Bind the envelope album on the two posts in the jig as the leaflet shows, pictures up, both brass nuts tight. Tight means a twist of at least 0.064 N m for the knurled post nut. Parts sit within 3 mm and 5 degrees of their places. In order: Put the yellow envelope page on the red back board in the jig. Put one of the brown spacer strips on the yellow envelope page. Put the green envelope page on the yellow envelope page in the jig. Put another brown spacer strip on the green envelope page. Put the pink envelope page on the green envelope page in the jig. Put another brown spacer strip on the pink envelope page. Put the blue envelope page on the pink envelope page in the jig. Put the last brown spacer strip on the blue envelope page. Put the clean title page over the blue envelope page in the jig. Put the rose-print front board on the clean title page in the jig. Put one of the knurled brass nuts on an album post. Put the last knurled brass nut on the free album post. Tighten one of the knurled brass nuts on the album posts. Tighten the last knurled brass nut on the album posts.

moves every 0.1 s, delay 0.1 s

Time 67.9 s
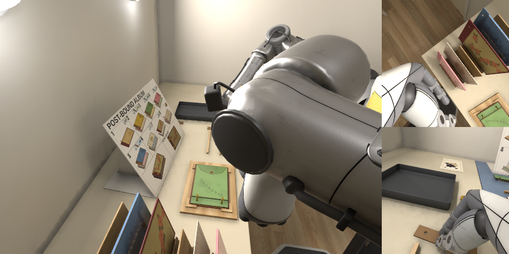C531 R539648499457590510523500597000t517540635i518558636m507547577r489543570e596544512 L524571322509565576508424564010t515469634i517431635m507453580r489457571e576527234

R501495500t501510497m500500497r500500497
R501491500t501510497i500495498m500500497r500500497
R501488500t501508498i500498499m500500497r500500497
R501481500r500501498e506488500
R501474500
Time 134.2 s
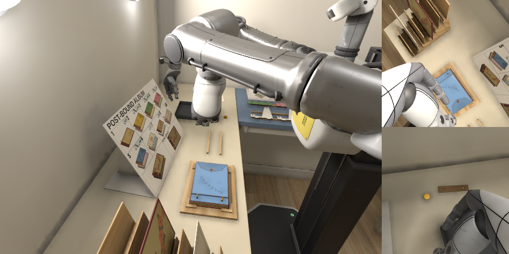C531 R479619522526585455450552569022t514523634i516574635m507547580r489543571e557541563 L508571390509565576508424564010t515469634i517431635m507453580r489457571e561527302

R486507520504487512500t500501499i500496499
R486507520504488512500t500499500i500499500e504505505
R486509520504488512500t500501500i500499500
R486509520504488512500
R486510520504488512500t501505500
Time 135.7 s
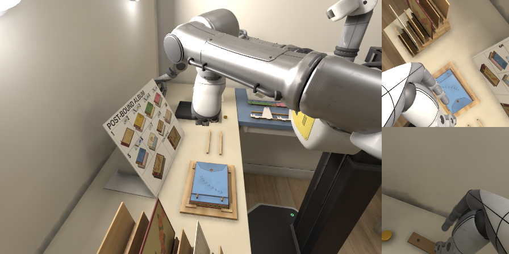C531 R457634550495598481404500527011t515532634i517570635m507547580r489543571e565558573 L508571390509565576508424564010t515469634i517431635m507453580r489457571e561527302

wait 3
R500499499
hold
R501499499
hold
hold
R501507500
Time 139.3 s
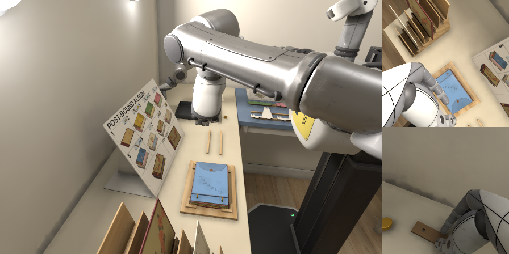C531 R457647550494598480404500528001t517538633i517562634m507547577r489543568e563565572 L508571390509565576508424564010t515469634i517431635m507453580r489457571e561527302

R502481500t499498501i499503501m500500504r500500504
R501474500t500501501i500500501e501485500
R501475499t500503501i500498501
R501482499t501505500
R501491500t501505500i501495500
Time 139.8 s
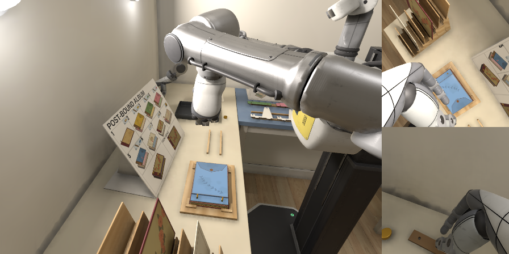C531 R457637550494598480404500528000t517539634i517562635m507547580r489543571e564559573 L508571390509565576508424564010t515469634i517431635m507453580r489457571e561527302

Rt501505500i501495500
Rt501504500i501495500
Rt500501500i500498500
Rt499496500i499503500
Rt498490500i498509500
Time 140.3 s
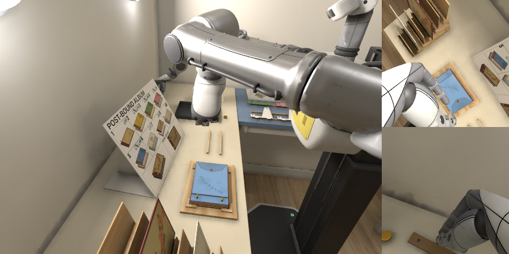C531 R457635550494598480404500528000t517544635i518558636m507547580r489544571e565558573 L508571390509565576508424564010t515469634i517431635m507453580r489457571e561527302

Rt498489499i498516500
Ri499512499
Ri499505499
hold
hold
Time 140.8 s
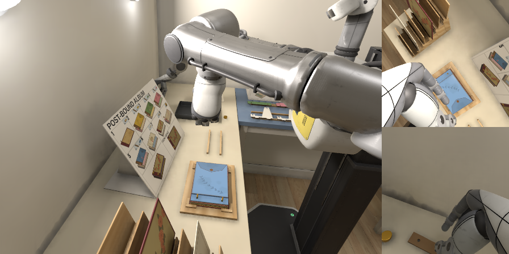C531 R457635550494598480404500528011t515532634i516570636m507547580r489544571e565558573 L508571390509565576508424564010t515469634i517431635m507453580r489457571e561527302

hold
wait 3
R501507500499500501500
R501516501497500501500
R502522501496500501500
R502523501496500502500
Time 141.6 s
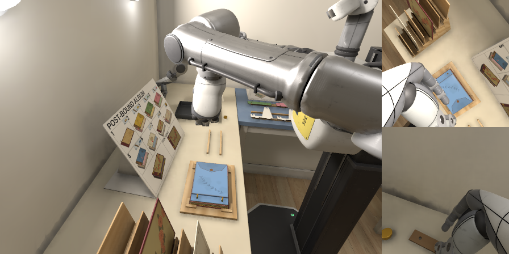C531 R457639550494597477404500527011t515531634i516569635m507547580r489544571e565561573 L508571390509565576508424564010t515469634i517431635m507453580r489457571e561527302

R501518501497500502500
R501511500
R501507499
R501505499
R501503500
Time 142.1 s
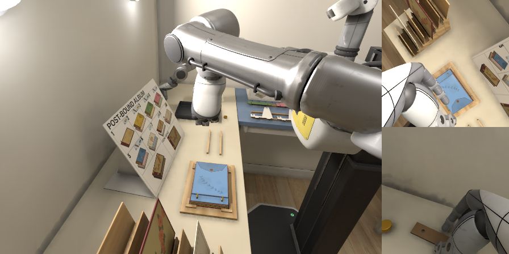C531 R457648551492596474404500527011t515531634i516569635m507547580r489544571e565568573 L508571390509565576508424564010t515469634i517431635m507453580r489457571e561527302

hold
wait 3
Rt500501500i500498500
Rt501504500i501495500
Ri501495500
Rt501504500i501495500
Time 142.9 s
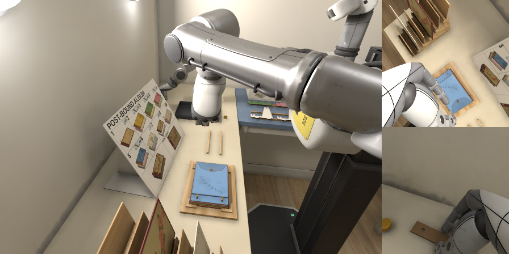C531 R457648551492596474404500527008t516533634i517566636m507547580r489544571e565569573 L508571390509565576508424564010t515469634i517431635m507453580r489457571e561527302

Rt500499500i500499500
Rt500504499i500495498m500500499r500500499
Rt501505499i501493498m500500496r500500497
R502496499
R502493500t500504499m500500497r500500497
R501491500t500502500i500499500m500500497r500500497
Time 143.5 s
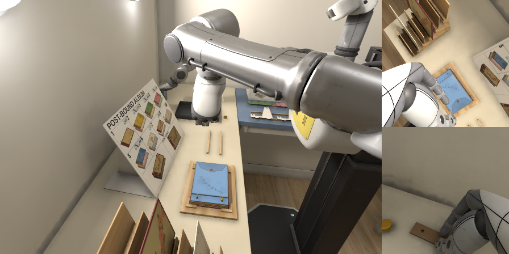C531 R457647551492596474404500527000t516537634i518560635m507548577r489544569e565568573 L508571390509565576508424564010t515469634i517431635m507453580r489457571e561527302

R501488500m500500497
R501480499r500501498
R501474499
R501475499
R501481500t500501499
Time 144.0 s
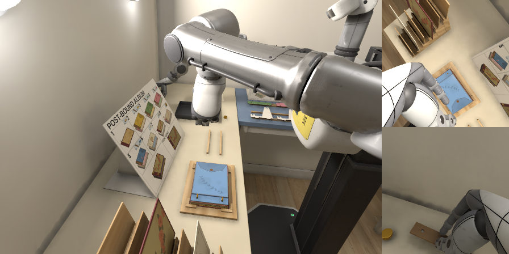C531 R457638551492596474404500528000t516538634i518560635m507548574r489545565e567564575 L508571390509565576508424564010t515469634i517431635m507453580r489457571e561527302

R501490499
hold
Rt500501500
R501498500
R501498500
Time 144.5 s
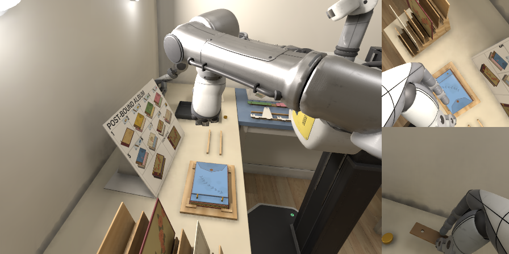C531 R457635551492596474404500528000t516537633i518560635m507548574r489545565e567561575 L508571390509565576508424564010t515469634i517431635m507453580r489457571e561527302

hold
R506497497500501500500
R515494493500503500500
R527487489500506500500e512471505
R539483484500509500500e517463506
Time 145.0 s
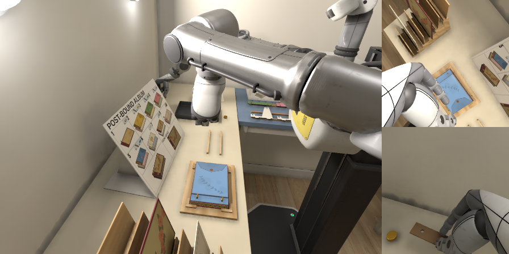C531 R461633549491596474405500531000t516537634i518560635m507548574r489545565e569558576 L508571390509565576508424564010t515469634i517431635m507453580r489457571e561527302

R544480478500511499500
R544481472500513499500t500502499
R538485466500515499500t500503499i500498499m500500499r500500499
R531488461500517499500t500503499i500497499m500500498
R523491456501518499500t500504499r500501498
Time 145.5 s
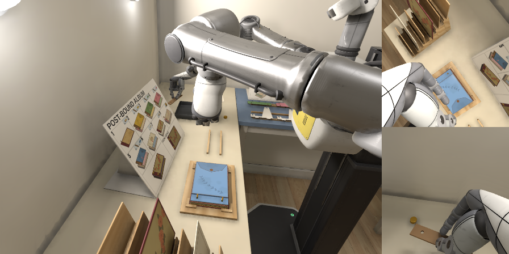C531 R483624535484596476415499553000t517538633i518560635m507548573r489545565e579541579 L509571390509565576508424564010t515469634i517431635m507453580r489457571e561527302

R517494454501518499500t500504499m500500498
R514496453500518499500t500504499m500500498r500501498
R513497452500518499500t500504499
R513497452501519499500t500504499e453499462
R513497452501519499500t500504499e452499455
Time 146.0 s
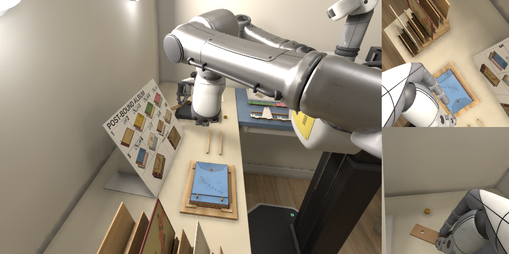C531 R491621510476596483438499579000t517538633i517560635m507548570r489546562e563540569 L508571390509565576508424564010t515469634i517431635m507453580r489457571e561527302

R512496452501518499500t500504499
R512496452500518499500t500504499
R513497453500519499500t500504499
R513497452500519499500t500504499e465502441
R513497452500518499500t500504499i501496499e471489433
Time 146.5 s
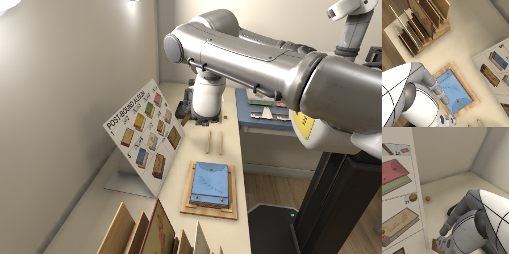C531 R497620485472596492470499595000t517541633i518558634m507548570r489546562e541541544 L508571390509565576508424564010t515469634i517431635m507453580r489457571e561527302

R513497452501518500500t500502499e478480430
R513496453501518500500t499498502i499503502m500499510r500498509e485478429
R513496454500518499500t500499502i500501502e491484434
R511497459499517499500t500500501i500499501e496488443
R508498470499512500500t501504500i501496500e498495460
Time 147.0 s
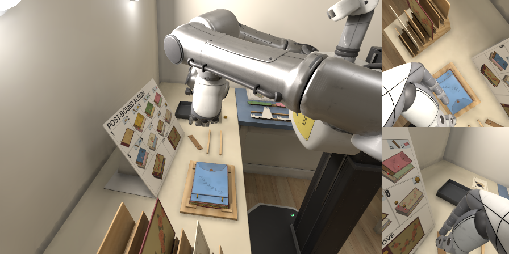C531 R504618460470595503503498600000t517540634i518558636m507546579r489544570e531531507 L508571390509565576508424564010t515469634i517431635m507453580r489457571e561527302

R505498486499506500500t501505500i500497500e499500481
hold
Rt500502499i500496499
Rt501505498i501494498m500500498r500500498
Rm500500497r500500497
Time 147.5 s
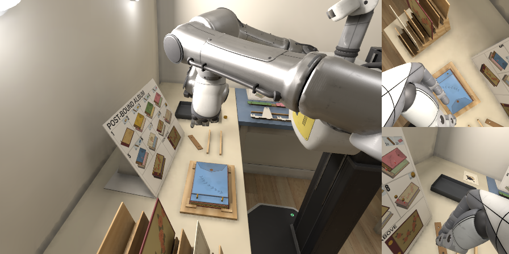C531 R505618455471595505512499599000t517542635i518555636m507547580r489544571e531529497 L508571390509565576508424564010t515469634i517431635m507453580r489457571e560527302

R502500501500502501500i501496499
R503503504501508502500t500499499i500502500m499500500r500500499
R503505507502513503500t499492500i499510500m500500502r500500502e500500488
R504507509503516504500t498489500i498514500m500500503r500500503e500499485
R505507508503517504500e498506489
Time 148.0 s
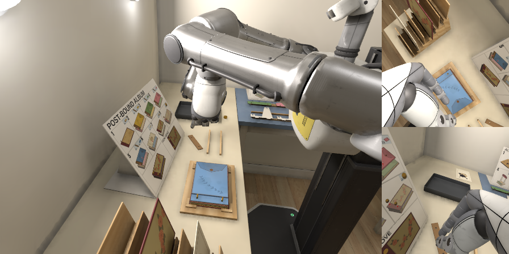C531 R505619456469595510523498597000t517540634i518557636m507547578r489544569e531530495 L508571390509565576508424564010t515469634i517431635m507453580r489457571e561527302

R504508509503518504500
R504509509503518504500e497511493
R504509509503518504500e499505488
R504509508503518505500e499505489
R504509507503518505500
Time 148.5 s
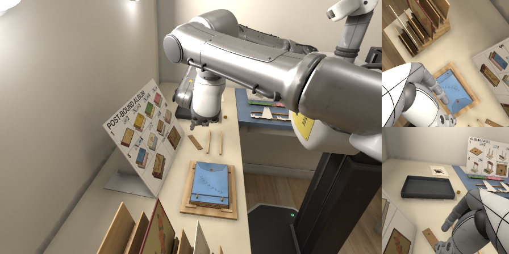C531 R507624462467590528557495582010t515532634i517569636m507547580r489544571e530533490 L508571390509565576508424564010t515469634i517431635m507453580r489457571e561527302

R503511508503518504500
R503511508503517504500
R503512508502517504500
R503511508502518504500
R503511507503517504500
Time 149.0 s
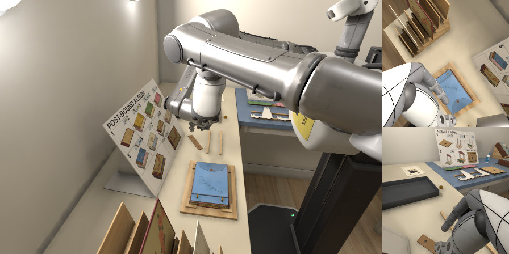C531 R509631466473586543582497558010t515531634i517569636m507547580r489544571e528540489 L508571390509565576508424564010t515469634i517431635m507453580r489457571e561527302

R503510506503515504500
R502507505502511503500
R501503504500506502500
hold
R502499501500500500500
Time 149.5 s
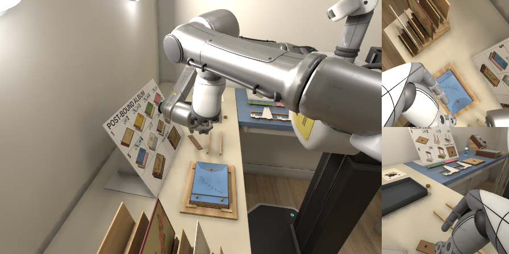C531 R509635469478583551592500539010t515531634i517569636m507547580r489544571e527546491 L508571390509565576508424564010t515469634i517431635m507453580r489457571e561527302

hold
R501502500
R501510501
R501518501
R501523501
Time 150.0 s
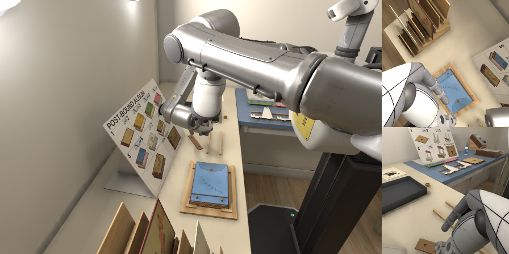C531 R509638469478583552592500539010t515531634i517569636m507547580r489544571e526548490 L508571390509565576508424564010t515469634i517431635m507453580r489457571e561527302

R502523501
R502516501
R501510501
R501507500
R501505500
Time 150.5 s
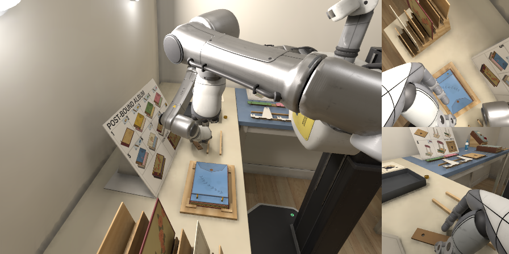C531 R509647469478583552592500539010t515531634i517569636m507547580r489544571e526555489 L508571390509565576508424564010t515469634i517431635m507453580r489457571e561527302

R501503501
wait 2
R501500501
Rt500502500i500497500
R501499501t501505500i501494500
hold
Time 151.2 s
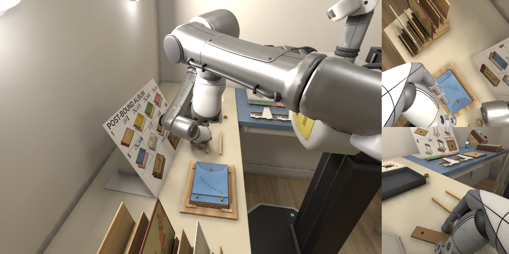C531 R509648469478583552592500539010t515532634i517569636m507547580r489544571e526556488 L508571390509565576508424564010t515469634i517431635m507453580r489457571e561527302

Rt501505500i501494500
Rt500504500i500494500
Rt501504500i500494500
Rt501504500i501493499
R501500501t501504500i500498499
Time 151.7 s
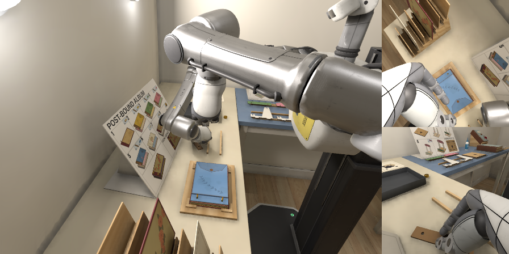C531 R509648469478583552592500539000t517539634i517560636m507547580r489544571e526556488 L508571390509565576508424564010t515469634i517431635m507453580r489457571e561527302

Rt500502499i501495498
Rt500506498i501491497m500500498r500500498
Rt501507497i502490497m500500496r500500497
R501497501t501508498r500500497
R501494501t500507498m500500497r500500497
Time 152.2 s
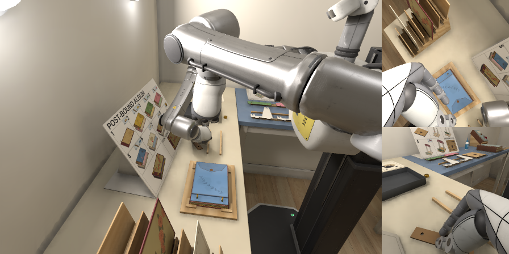C531 R509648469478583552592500539000t517538634i518559636m507547577r489544569e526556488 L508571390509565576508424564010t515469634i517431635m507453580r489457571e561527302

R501491501t500505499i500494498m500500497r500500497
R502488500m500500497
R502480500r500501498
R501474501
R501476501
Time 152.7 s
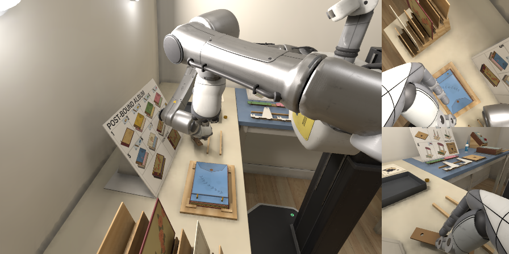C531 R509641469478583551592500540000t516538635i518558636m507547573r489545565e526552489 L508571390509565576508424564010t515469634i517431635m507453580r489457571e561527302

R501482501
R500490501
hold
hold
hold
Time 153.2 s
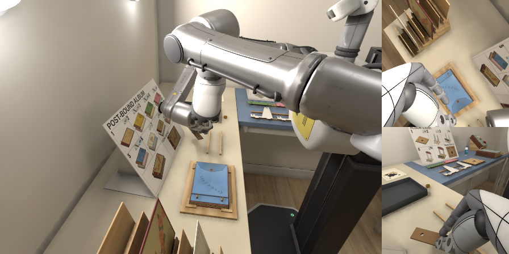C531 R509634469478583551592500540000t516538635i518558636m507547573r489545565e527546491 L508571390509565576508424564010t515469634i517431635m507453580r489457571e561527302

hold
hold
R502499502
R502500503
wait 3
R502497498500494500500
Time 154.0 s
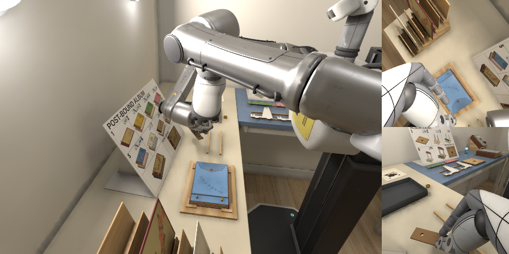C531 R509635469478583552592500539000t516538635i518558636m507547573r489545565e527546491 L508571390509565576508424564010t515469634i517431635m507453580r489457571e561527302

R502494496500487500500
R502493495500484501500
R502492494500483501500
R502492494499482501500e504484489
R502492494499482501500
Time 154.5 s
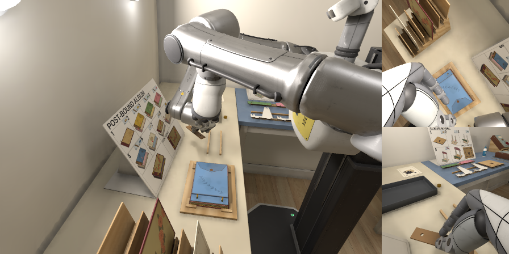C531 R509632467467583545581500559000t516538635i518558636m507547573r489545565e528541488 L508571390509565576508424564010t515469634i517431635m507453580r489457571e561527302

R502493494500482500500
R502493495500482500500
R501492495500482501500
R502492495500483501500
R502492495500483500500
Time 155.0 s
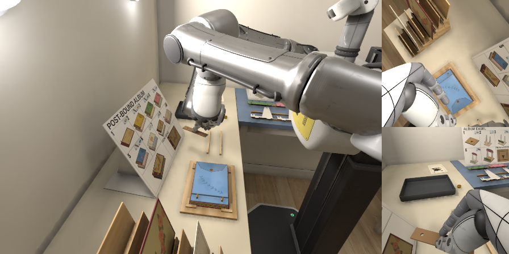C531 R509629463452582530555501583000t516538635i518558636m507547573r489545565e530532484 L508571390509565576508424564010t515469634i517431635m507453580r489457571e561527302

R501492495500482500500
R501492495499482501500
R502493495499483501500
R501493496500485500500
R501494497500487500500
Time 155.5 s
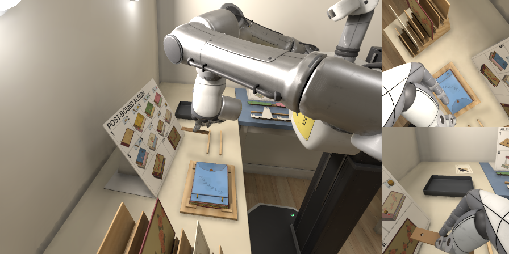C531 R509625459445582514528503596000t516538635i518558636m507547573r489545565e533524483 L508571390509565576508424564010t515469634i517431635m507453580r489457571e561527302

hold
R501499500500498500500
hold
hold
R502499501
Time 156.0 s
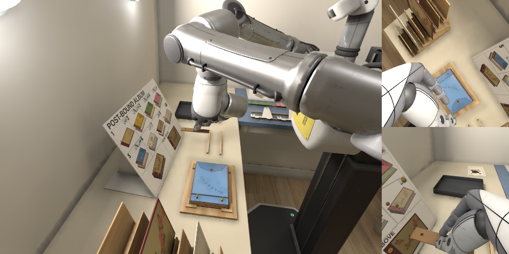C531 R509624457443582505512502599000t516538635i518558636m507547573r489545565e534522484 L508571390509565576508424564010t515469634i517431635m507453580r489457571e561527302

B498506500
B494516500
B490526499
B486536499
B483545500
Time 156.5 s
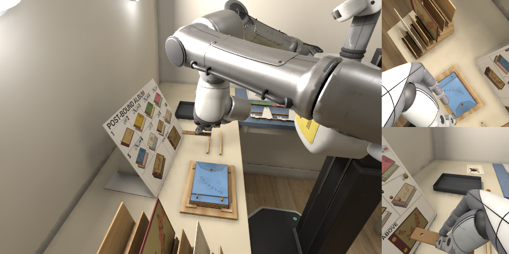C531 R511624449443582505513503599000t516538635i518558636m507547573r489545565e536522477 L510571382510565576508424564010t515469634i517431635m507453580r489457571e562527296

B481551499
B479556499
B478559499
B478558499
B479556499
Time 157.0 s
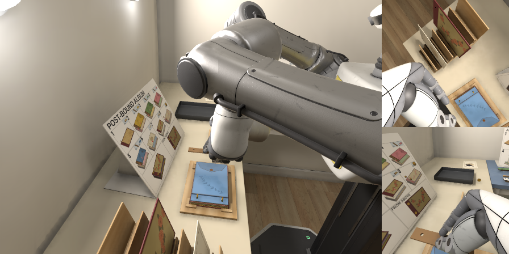C531 R517624418443582506513502599000t516538635i518558636m507547573r489545565e542522448 L517571351510565576508424564010t515469634i517431635m507453580r489457571e568527266

B480552500
B483546500
B486538499
B490527499
B493517500
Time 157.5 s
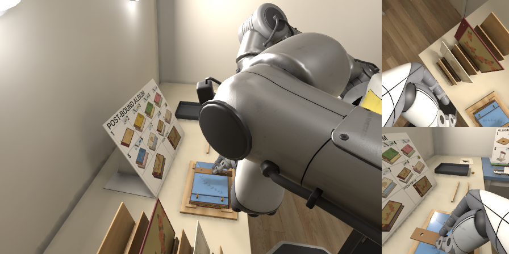C531 R523624392443582506513502599000t516538635i518558636m507547573r489545565e548522420 L522571325510564576508423564010t515469634i517431635m507453580r489457571e573527239

hold
hold
hold
hold
hold
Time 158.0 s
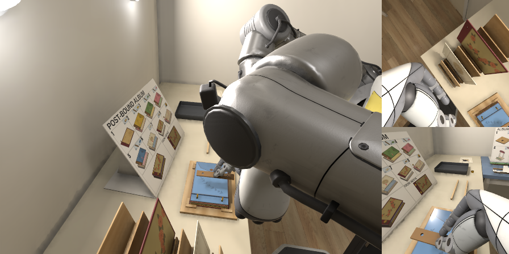C531 R524624390443582505513503599000t516538635i518558636m507547573r489545565e549522416 L523571323510565576508424564010t515469634i517431635m507453580r489457571e574527234

hold
hold
hold
R497501491
R492503481
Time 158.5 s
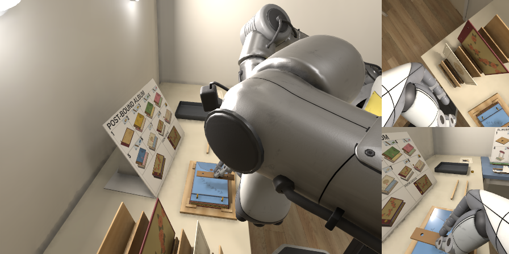C531 R524624389443582506513502599000t516538635i518558636m507547573r489545565e549522416 L523571322510565576508424564010t515469634i517431635m507453580r489457571e574527234

R491506478500500501500
R493507481
R497504490
R500501498
hold
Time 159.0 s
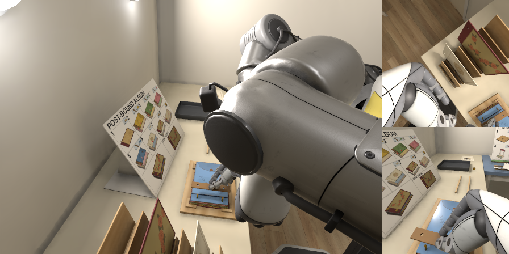C531 R520627380443582506514502599000t516538635i518558636m507547573r489545565e549527408 L523571322510565576508424564010t515469634i517431635m507453580r489457571e574527234

hold
R501507500499499500500
R502515500
R502518501499500501500
R501516501
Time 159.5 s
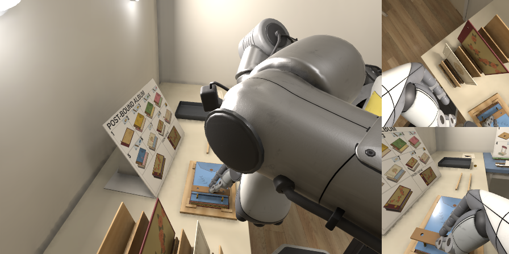C531 R520631380443582505513503599000t516538635i518558636m507547573r489545565e548529408 L523571322510565576508424564010t515469634i517431635m507453580r489457571e574527234

R502510501
hold
hold
hold
hold
R501501501
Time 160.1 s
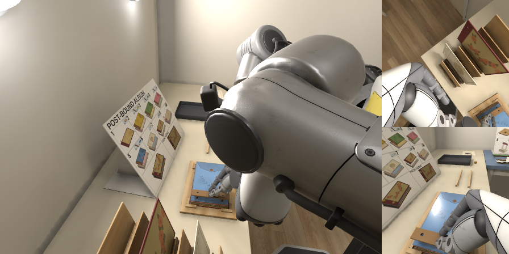C531 R520635380442581504513504599000t516538635i518558636m507547573r489545565e547533407 L523571322510565576508424564010t515469634i517431635m507453580r489457571e574527234

R501503500501501500500
R501504500
R501504501500500500500
R501502501
hold
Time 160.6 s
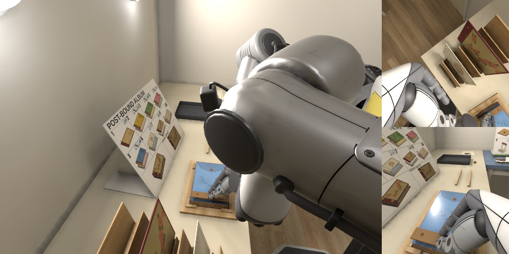C531 R520637380442582505513503599000t516538635i518558636m507547573r489545565e547535406 L523571322510565576508424564010t515469634i517431635m507453580r489457571e574527234

hold
hold
R501504501
R501508501r500500501
Rt500503499i500498499m500500502r500499502
Rt500498499i500505500m500500505r500499505
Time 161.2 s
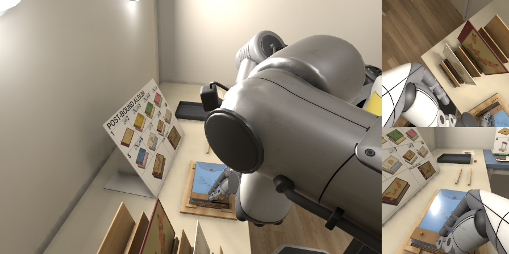C531 R520639380442582505513503599000t516538635i518558636m507547573r489545565e546537405 L523571322510565576508424564010t515469634i517431635m507453580r489457571e574527234

R501501501t499495500i499510500m500500506r500499505
Rt499494500i499511500m500500505r500499504
Rt499494500i498511500
Rr500500501
Rt500499500i499506500
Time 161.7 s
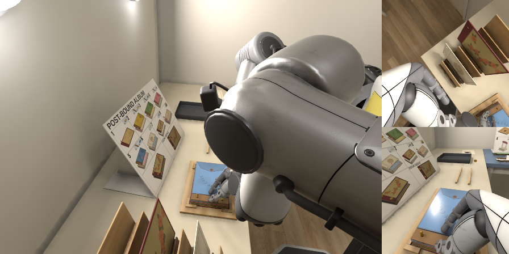C531 R520639380442582505513503599008t516533634i517566635m507547580r489543571e546537405 L523571322510565576508424564010t515469634i517431635m507453580r489457571e574527234

Rt500501500
Ri499504501
hold
hold
R501492501i499502501
R501483501
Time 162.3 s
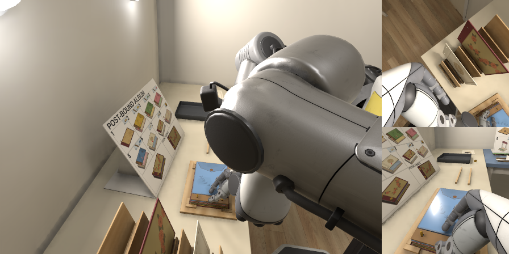C531 R520639380442582505513503599010t516533634i516570635m507547581r489543571e546537405 L523571322510565576508424564010t515469634i517431635m507453580r489457571e574527234

R501471500i500498500
R500462499i500497500
R499459496
R498462493i500498500
R497471493
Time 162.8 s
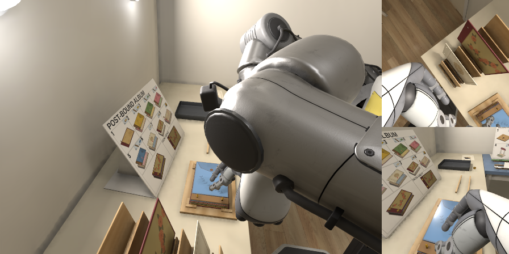C531 R519623379442582505513503599010t516533634i516570636m507547580r489543571e549525409 L523571322510565576508424564010t515469634i517431635m507453580r489457571e574527234

R498481495
R500490498
hold
hold
hold
